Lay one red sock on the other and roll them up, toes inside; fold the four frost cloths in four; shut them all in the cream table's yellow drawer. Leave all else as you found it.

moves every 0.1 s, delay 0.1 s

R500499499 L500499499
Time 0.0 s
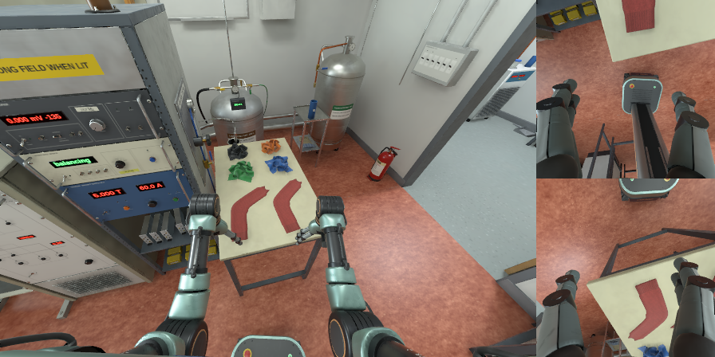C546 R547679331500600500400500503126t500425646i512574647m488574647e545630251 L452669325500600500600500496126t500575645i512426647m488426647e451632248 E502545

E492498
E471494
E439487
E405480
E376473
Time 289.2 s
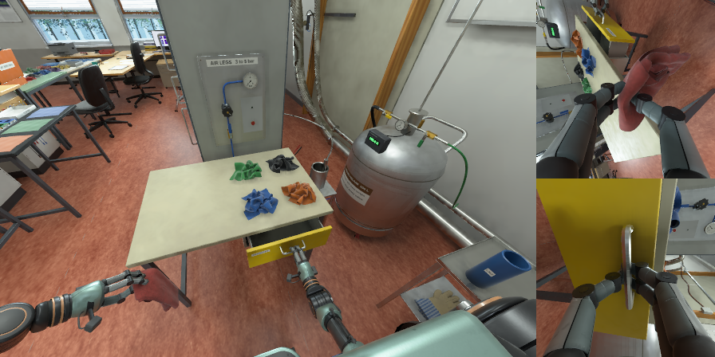C543 R528701343472517594495402516000t500497643i512502645m488502645e559636234 L401653295556560556458580457002t500512646i512493649m488493648e374593186 E485542

R512499466
R512499466
R512499466
R512499466
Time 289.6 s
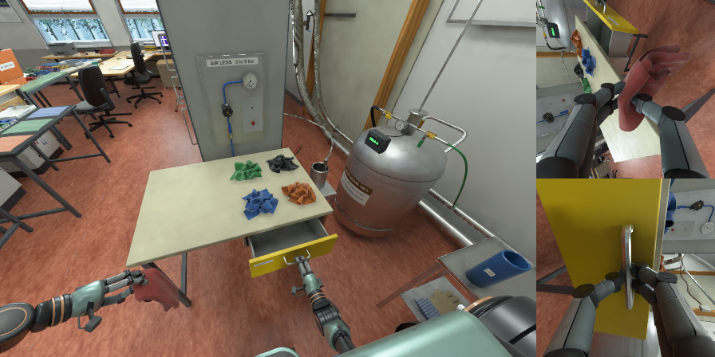C543 R532701332472517594495401516000t500497643i512502645m488502645e562634225 L401653295556560556458580457002t500512646i512493649m488493648e374593186 E485542

R512499467
R512499466
R512499467
R513499466
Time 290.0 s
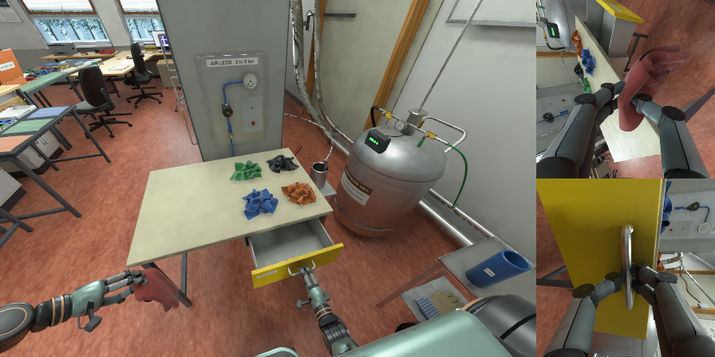C543 R535701321472517594495401516000t500497643i512502645m488502645e565631216 L401653295556560556458580457002t500512646i512493649m488493648e374593186 E485542

R512499469
R510499475
R508499482
hold
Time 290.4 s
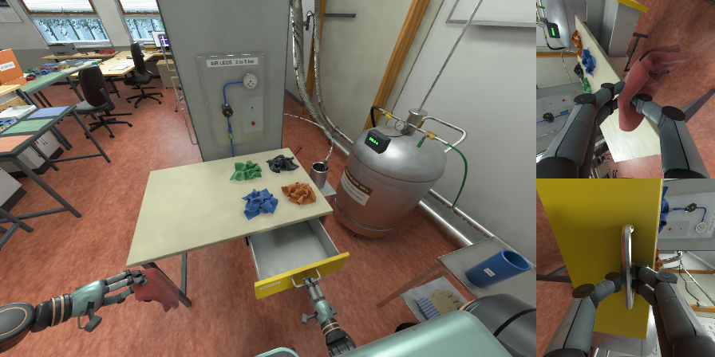C542 R539701312472517594495401516000t500497643i512502645m488502645e567628210 L401653295556560556458580457002t500512646i512493649m488493648e374593186 E485542

hold
hold
hold
R505499490
R507499485
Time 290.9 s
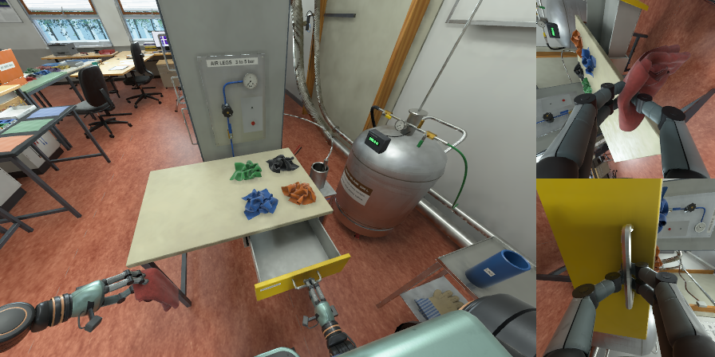C542 R539701311472517594495401516000t500497643i512502645m488502645e567628209 L401653295556560556458580457002t500512646i512493649m488493648e374594186 E485542

R508499481
R508499482
R506499487
hold
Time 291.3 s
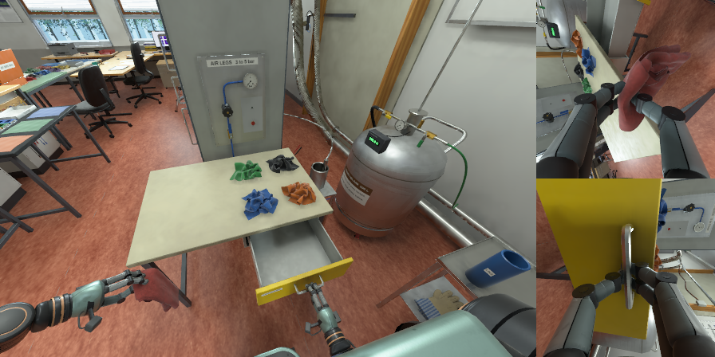C542 R540701306472517594495401516000t500497643i512502645m488502645e568627207 L401653295556560556458580457002t500512646i512493649m488493648e374593186 E485542

hold
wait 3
R505499490
R507499484
R508499480
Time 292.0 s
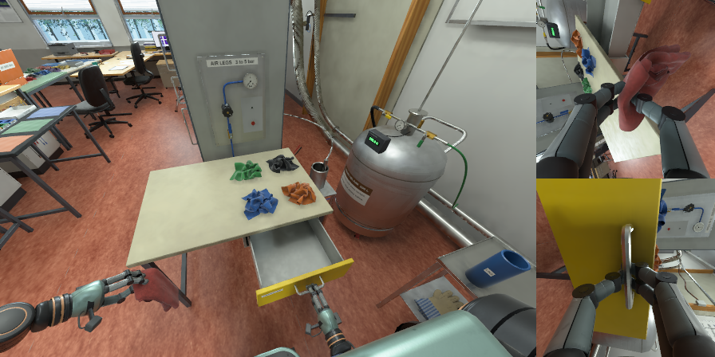C542 R541701305472517594495401516000t500497644i512502645m488502645e568626206 L401653295556560556458580457002t500512646i512493649m488493648e374594186 E485542

R508499480
R507499486
hold
hold
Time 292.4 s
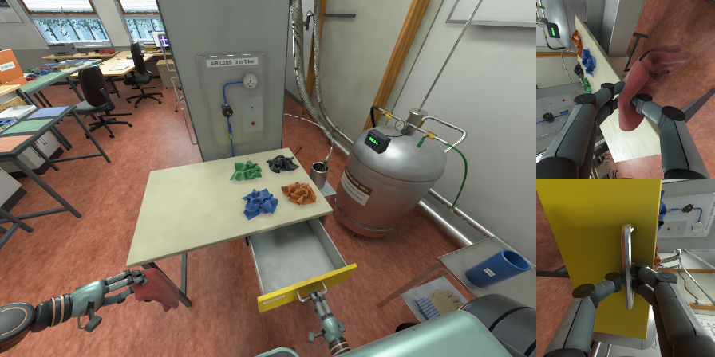C542 R542701300472517594495401516000t500497643i512502645m488502645e569625203 L401653295556560556458580457002t500512646i512493649m488493648e374593186 E485542

hold
hold
hold
hold
R505499490
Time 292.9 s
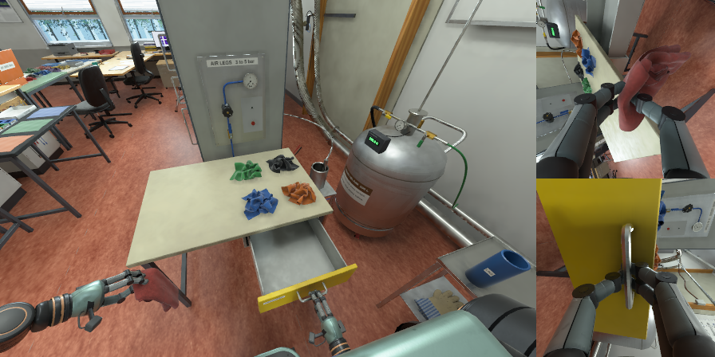C542 R542701300472517594495401516000t500497643i512502645m488502645e569625203 L401653295556560556458580457002t500512646i512493649m488493648e374594186 E485542

R507499484
R508500480
R508499480
R507499485
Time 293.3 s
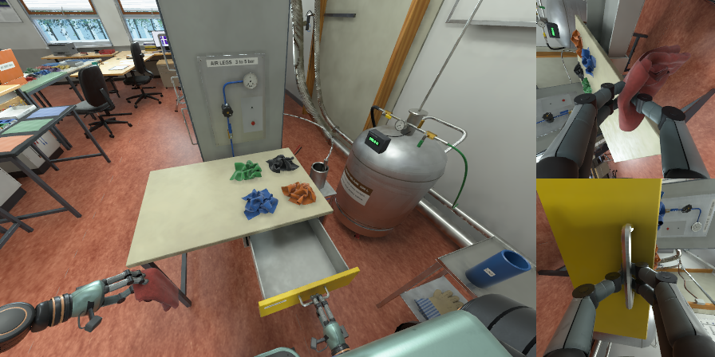C542 R543701296472517594495401516000t500497643i512502645m488502645e570623202 L401653295556560556458580457002t500512646i512493649m488493648e374594186 E485542

hold
hold
hold
hold
hold
